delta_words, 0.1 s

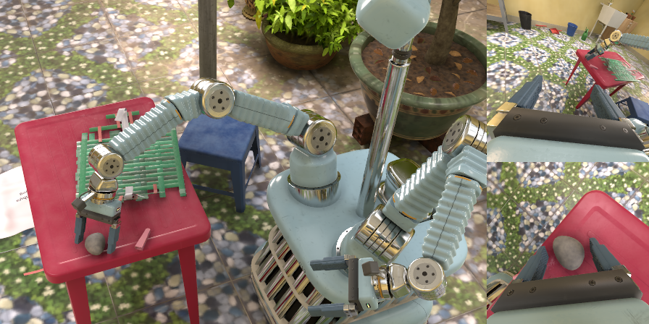R -343 1303 1040, -16 89 -43, -95 -2 32, 80. L 181 1104 774, -92 36 15, 11 -13 99, 94. Camera 1832, 2 69 72, 100 -3 0

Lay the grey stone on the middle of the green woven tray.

R near 1 close 38 L tipaway 0
